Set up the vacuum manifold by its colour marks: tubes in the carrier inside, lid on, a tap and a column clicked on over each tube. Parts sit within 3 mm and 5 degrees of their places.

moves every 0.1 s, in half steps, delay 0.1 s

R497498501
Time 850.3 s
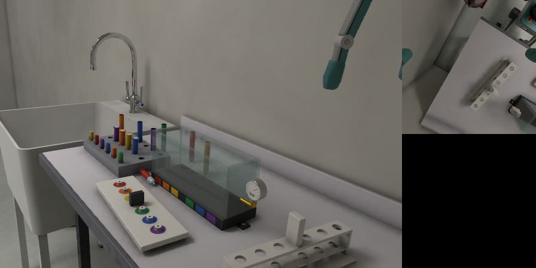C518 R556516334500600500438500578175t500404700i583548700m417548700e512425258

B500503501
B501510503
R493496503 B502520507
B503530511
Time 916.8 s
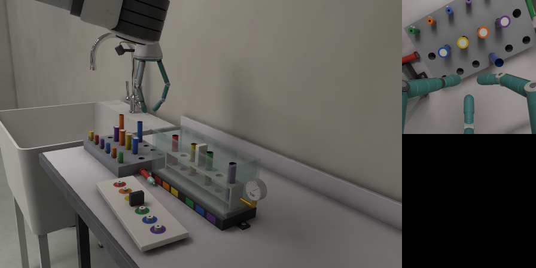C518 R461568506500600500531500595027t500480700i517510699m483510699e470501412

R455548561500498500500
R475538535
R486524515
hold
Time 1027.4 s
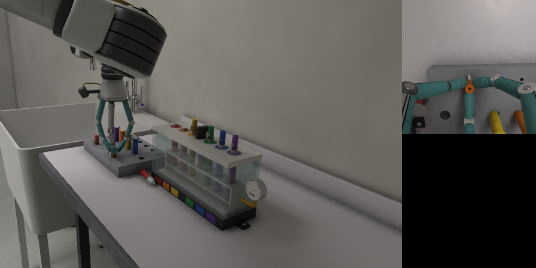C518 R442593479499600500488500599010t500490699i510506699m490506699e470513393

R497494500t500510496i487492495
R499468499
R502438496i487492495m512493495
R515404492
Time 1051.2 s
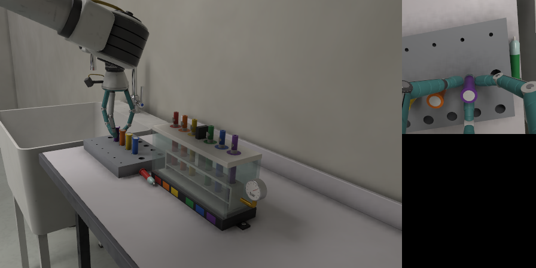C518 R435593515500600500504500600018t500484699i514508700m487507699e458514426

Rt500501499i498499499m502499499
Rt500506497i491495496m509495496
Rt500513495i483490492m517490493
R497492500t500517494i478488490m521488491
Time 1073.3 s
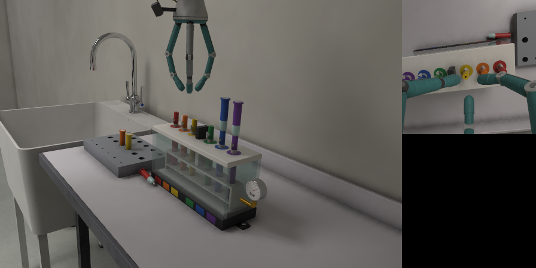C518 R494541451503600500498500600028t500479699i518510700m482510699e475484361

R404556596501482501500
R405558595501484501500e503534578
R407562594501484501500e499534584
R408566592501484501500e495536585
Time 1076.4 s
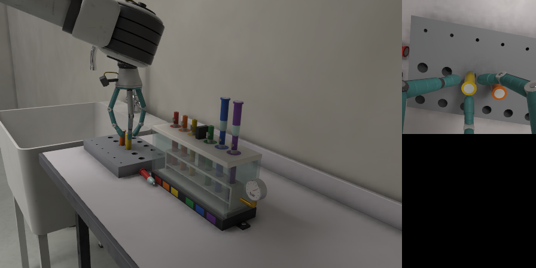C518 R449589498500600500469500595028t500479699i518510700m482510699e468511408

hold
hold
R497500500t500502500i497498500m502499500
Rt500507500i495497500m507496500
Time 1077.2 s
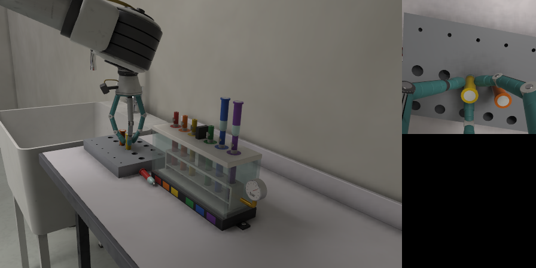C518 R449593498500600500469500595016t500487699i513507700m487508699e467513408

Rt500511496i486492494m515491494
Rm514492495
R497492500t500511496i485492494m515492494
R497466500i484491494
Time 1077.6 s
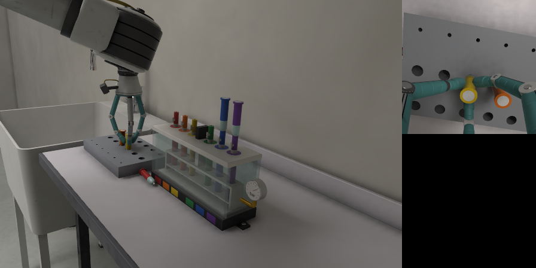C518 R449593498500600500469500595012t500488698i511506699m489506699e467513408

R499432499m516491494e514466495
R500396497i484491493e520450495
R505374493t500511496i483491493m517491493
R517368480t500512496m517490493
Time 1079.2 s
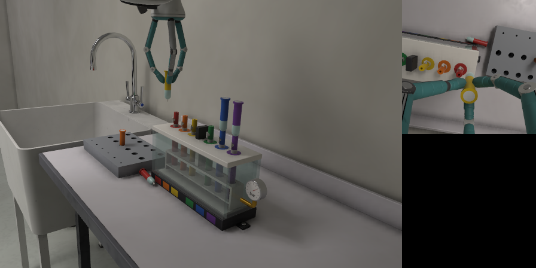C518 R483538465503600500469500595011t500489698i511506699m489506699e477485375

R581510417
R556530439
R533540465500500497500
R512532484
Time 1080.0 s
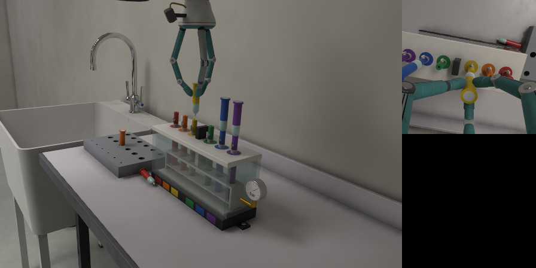C518 R500543449504600500469501595011t500489698i511506699m489506699e475485361

R496500501
R496502501503500500500
R496506501
R497508500
R497510500
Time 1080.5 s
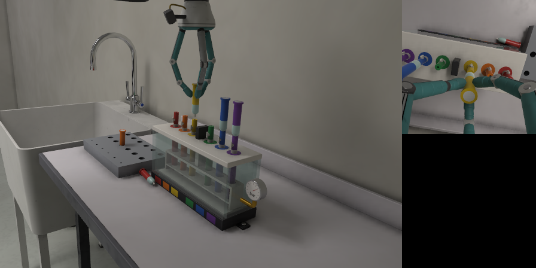C518 R499544449504600501469501595011t500489698i511506699m489506699e475485360

R497510500
R497510500
R496508498m522488490
R496506498
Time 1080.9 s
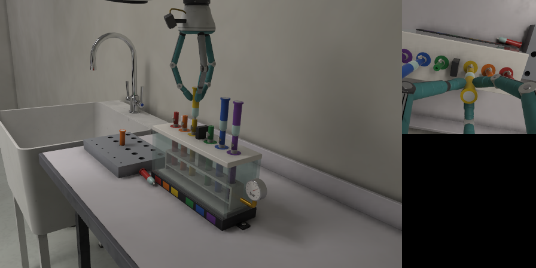C518 R500546449504600501469500595011t500489698i511506699m489506699e475486360

hold
hold
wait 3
R496500501
hold
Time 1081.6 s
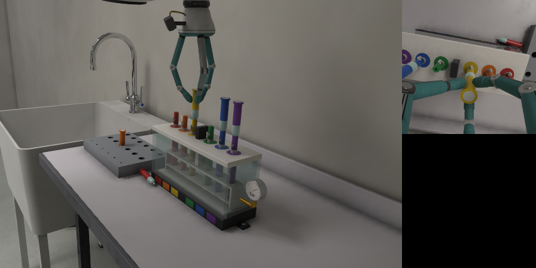C518 R500547449504600501469500595010t500489698i511506699m490506699e475486359

hold
hold
R494504500
R494510500
R496518498
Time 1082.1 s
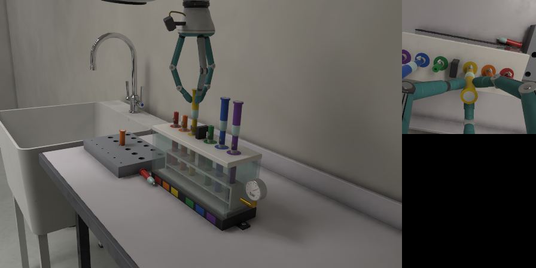C518 R499547449504600501469500595010t500489698i510506699m490506699e475486360

R497524500
R497530500
R497532500
hold
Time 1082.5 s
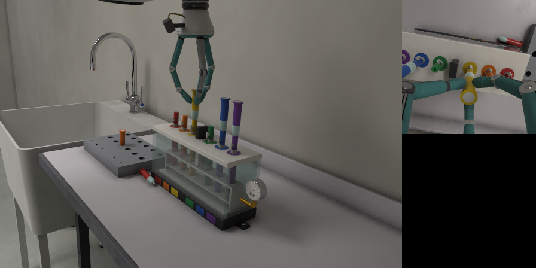C518 R499548449505600502469500595010t500489698i510506698m490506698e475487359

R497520500
R497506500
R497500500
R497496500
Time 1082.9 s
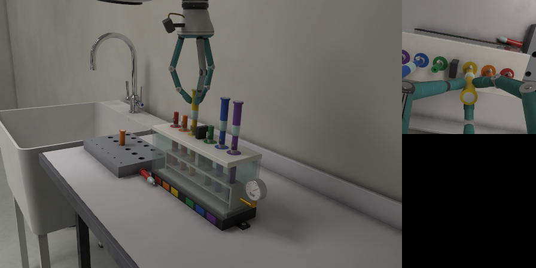C518 R499548449505600502469500595010t500489698i510506698m490506698e475487359

R496494498
R496494498
hold
hold
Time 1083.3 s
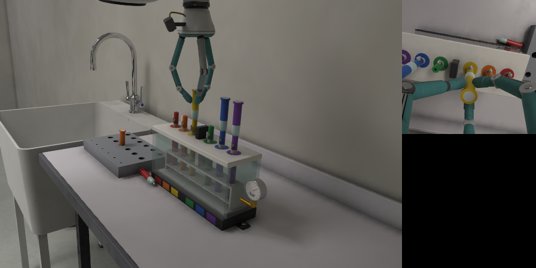C518 R499547449504600501469500595010t500489698i511506698m490506698e475487360

R494494500
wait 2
R497494500
Rt500512496i484491494m516491494
R497496500t500504499i494497498m505497498
R496498501t500499500i501500500m499500500
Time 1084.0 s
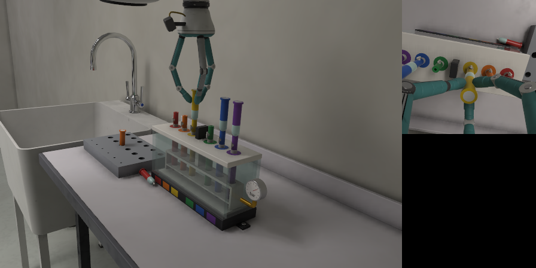C518 R499547449504600501469500595011t500489698i511506699m489506699e475487359

Rt500499500i501500500m499500500
Rt500498500i501501500m499501500
R497496500t500498500i502501500m499501500
R497492500t500494500i505503500m495503500
R496486498t500492500i506504500m493504500
R496480498t500493500i505503500e501486501
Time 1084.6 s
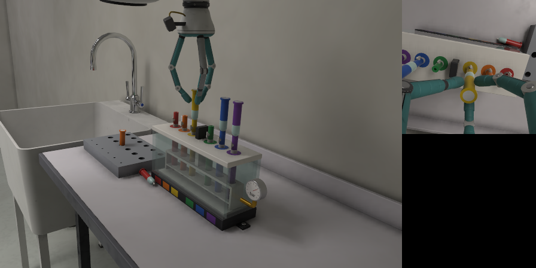C518 R499547449504600501469500595019t500484699i514508699m486508699e475487360

R496460498t500496501i503502501e501484501
R493442504m498501501
R479434519500504500500i501501500
R460442539500506500500t500502500i498499500m501499501
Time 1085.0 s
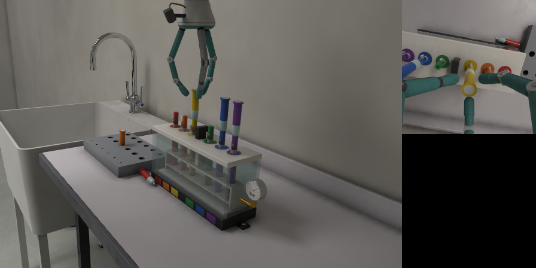C518 R499543449504600501469500595032t500477699i520511699m481511699e475484360

R437464562499510501500t500504499i495497499m504497499
R418488579499514501500t500509497i488493496m512493496
R408510590500516503500t500501500i501500500m501500500
R405524592500516503500t500498501i504502501e505514581
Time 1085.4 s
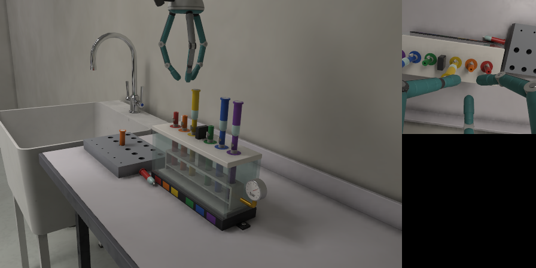C518 R491535457504600501474500597022t500481698i514508698m485509698e477484369

R407538591501516501500
R408544590501516501500
R409550587501516501500m499500500
R410556586500514503500
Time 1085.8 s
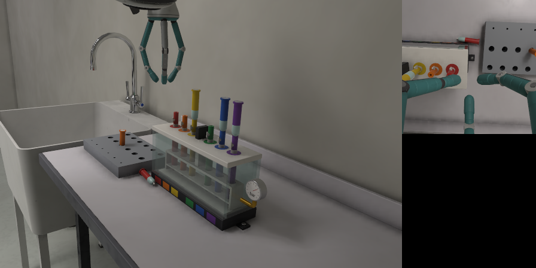C518 R476540473503600500483500599028t500480699i518510699m483510700e477487383

R413560586501514501500
R415566582501514501500
R418570579501514501500
R419578578501514501500
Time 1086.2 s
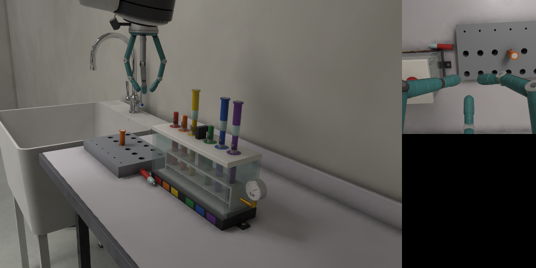C518 R462551487502600500492500600028t500480699i518510699m482510700e475493398

R424584574501514501500e470544572
R430590568501512501500e470544562
R439596557501510501500
R449598548501508501500
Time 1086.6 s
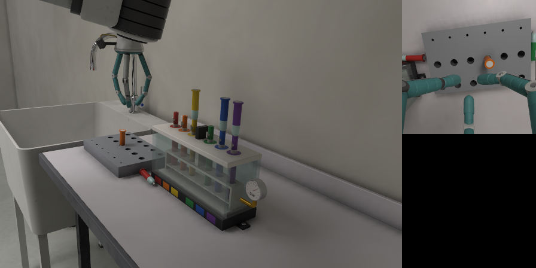C518 R450563498501600500499500600028t500480699i518510699m482510700e470501412

R464586532
R478568517
R490540506
hold
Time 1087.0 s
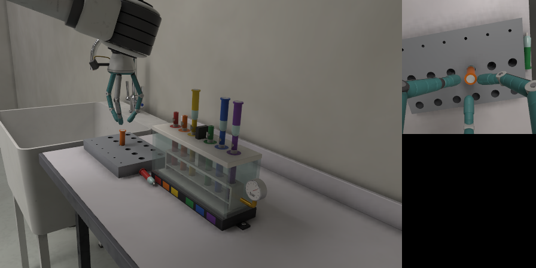C518 R442580507500600500503500600028t500480699i518510699m482510700e465508418

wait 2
R497498500
hold
R497502500500502500500
R497508500
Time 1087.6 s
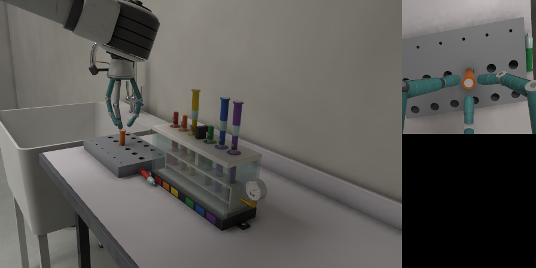C518 R442582507500600500503500600028t500480699i518510699m482510700e465509418

R497522500
R497538500
R496548498
R497548500
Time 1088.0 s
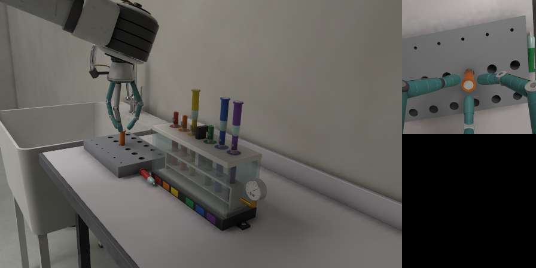C518 R442586507500600500504500600028t500480699i518510699m482510700e464511418

R497536500
hold
hold
hold
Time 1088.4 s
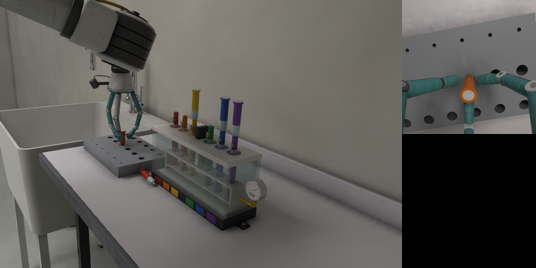C518 R442593507500600500504500600028t500480699i518510699m482510700e463514418

Rt500505500i496498500m505497500
Ri492496500
Rt500505500i496498500
Rt500505500i496498500m505497500
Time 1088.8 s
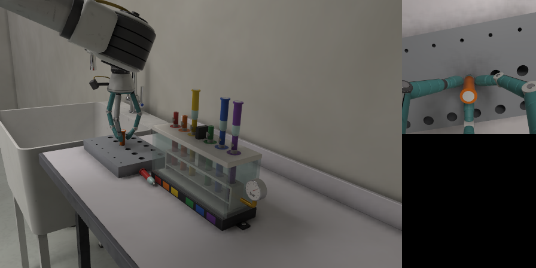C518 R442593507500600500504500600018t500484699i513507699m486508700e463514417

Rt500501500m502499500
Rt500507498i490494497m510494497
Rt500513495i482490493m517490492
Rt500517493i478488490m522487489
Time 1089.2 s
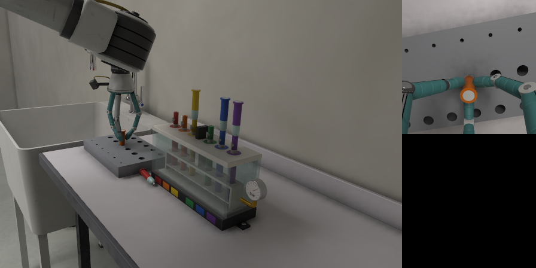C518 R442593507500600500504500600013t500487699i511506699m488507700e463514417

R497482500t500511496i486492494m515492494
R497454500m514492494
R499420499e516462499
R502392496t500510497i485491494m514491494e520450498
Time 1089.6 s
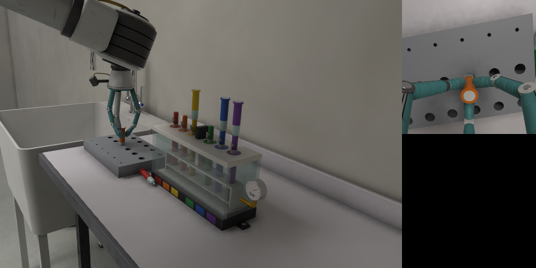C518 R442589507500600500504500600011t500488698i510506699m489506699e463513417

R512380484e526442487
R529380466
R548388449499502499500
R562398434499504499500
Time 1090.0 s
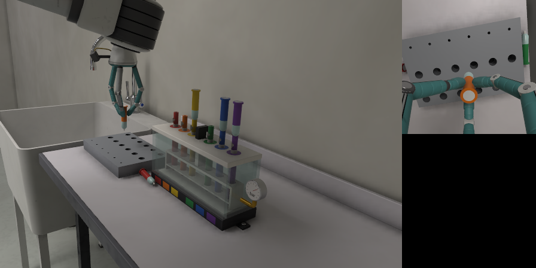C518 R445570504500600501504499600011t500488699i510506699m489506699e467505416

R572408425499504499500
R578418419499504499500
R581424417499504499500
R583430416500504497500
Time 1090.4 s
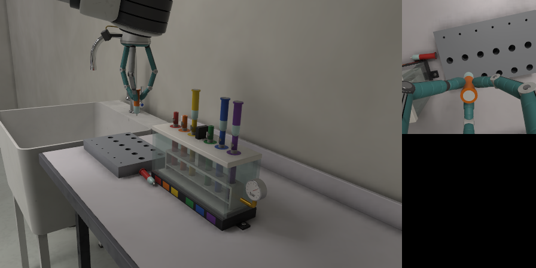C518 R458555491501600500507500600011t500488699i510506699m489506699e473497404

R584436411500504497500
R586440410500504497500e514464407
R587446409499504499500e509464408
R589452407497506497500e505466410
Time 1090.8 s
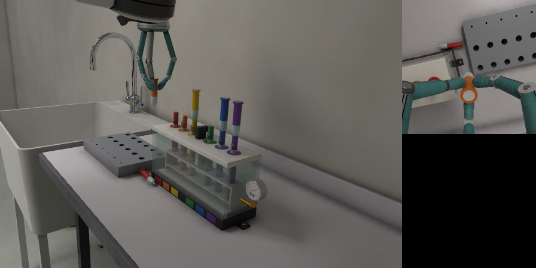C518 R473545477502600501509499600011t500488699i510506699m489506699e477491388

R587464409
R586476413497504497500
R571496426499504499500
R548516449
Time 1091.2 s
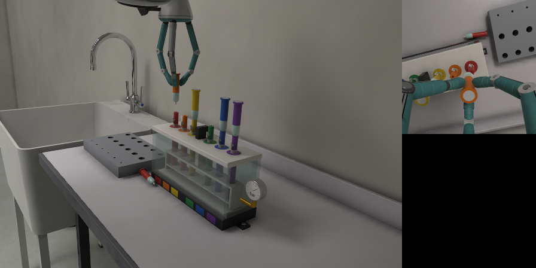C518 R488540462503600500511500599011t500488699i510506699m489506699e477486374

R524524473500502497500
hold
hold
R497500500
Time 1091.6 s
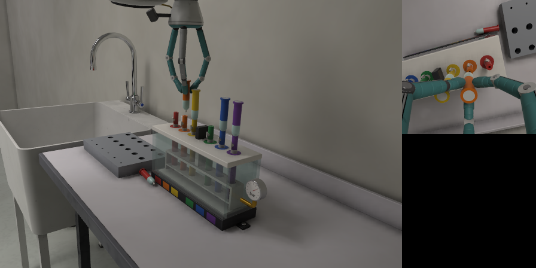C518 R493543457504600500512500599011t500488699i510506699m489506699e477487368

hold
hold
R497500500503500503500
R497502500504500504500
R496504498504500504500
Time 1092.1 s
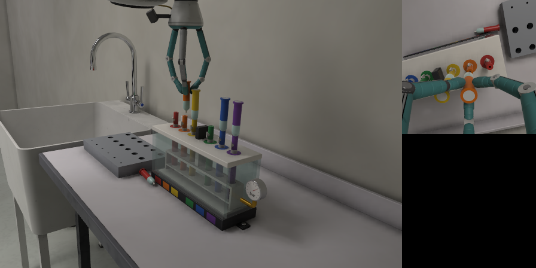C518 R493543457504600500512499599011t500488699i510506699m489506699e476487367

R496506498
R496508498
R497510500
R497510500
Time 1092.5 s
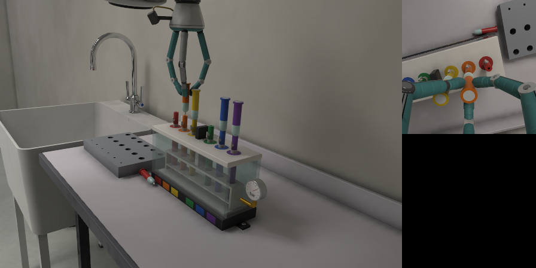C518 R493544457502600502512498599011t500488699i510506699m489506699e476487366

R497510500
hold
hold
hold
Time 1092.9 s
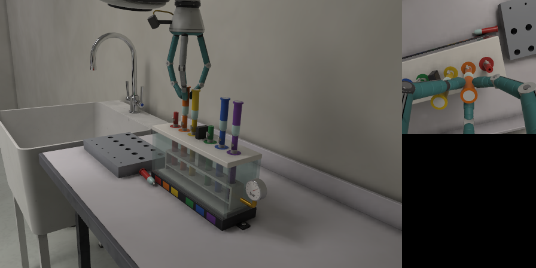C518 R493547457502600502512498599011t500488699i510506699m489506699e476488366

R496500498
R496504498
R496510498
R497516500t500511496i483489492m516489493
R497524500t500513495i481488491m518488492
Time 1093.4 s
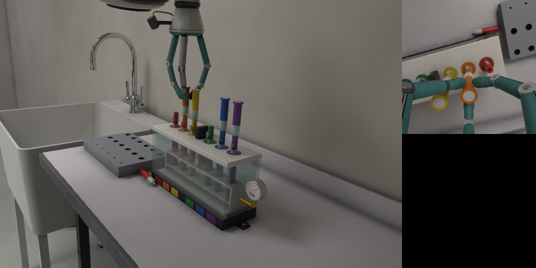C518 R493547457502600502513498599011t500488699i510506699m489506699e476488366

R497530500t500515495i479487490m520487491
R496532498t500515495
Rt500516495i480489492m521489491
R497518500
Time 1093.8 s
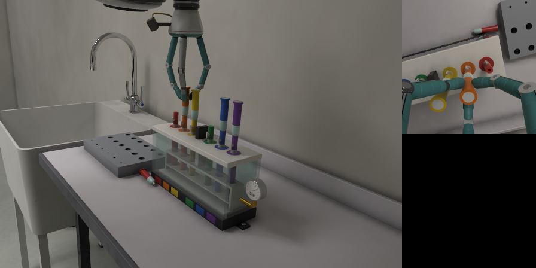C518 R493548457503600503513497599010t500488698i509505698m489505698e476488366

R499504499
R497498500
R497494500
R496492498
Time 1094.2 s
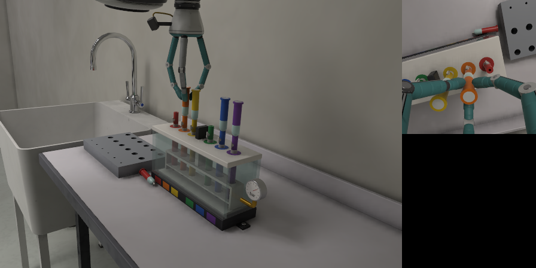C518 R493547457502600502512498599010t500488698i510506698m489506698e476488366

R496492498
Rt500513496i482490493m518490493
Rt500510497i485491494m514492494
R494492500
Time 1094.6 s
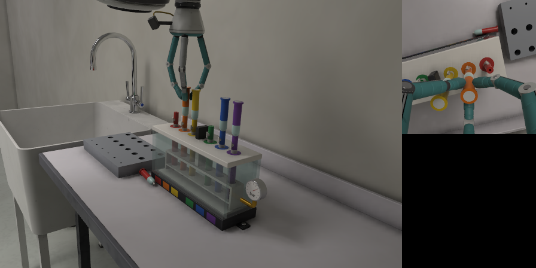C518 R493547457502600502512498599011t500488698i510506699m489506699e476488366

Rt500511496i484490493m516491493
Rt500513495i482489492m518489492
Rt500515495i480488491m520488491
Rt500515494i479488490m521488490
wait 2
R497498500t500508498i489494496m511494496
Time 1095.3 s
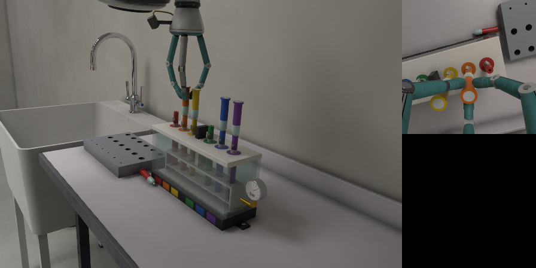C518 R493547457502600502513498599011t500488698i510506699m489506699e476488366

R497500500t500500501i500500501m500500501
Rt500499500i501500500m499500500
Rt500499500i501501500m499501500
R497496500t500498499i501501499m499501499
R497492500t500497499i502501499m498501499
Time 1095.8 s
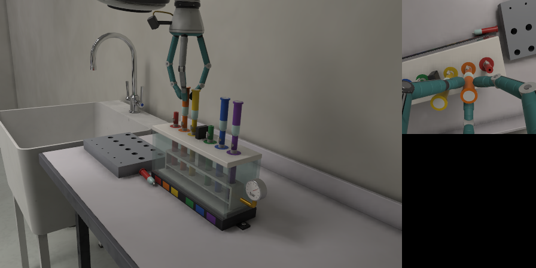C518 R493547457502600502512498599015t500486699i512507699m487507699e476488366

R497486500t500491500i508504500m493504500
R496480498t500486501i513507501m488507501
R496464498t500482501i516509501m485509501
R494446500t500482500i516509500m484510500
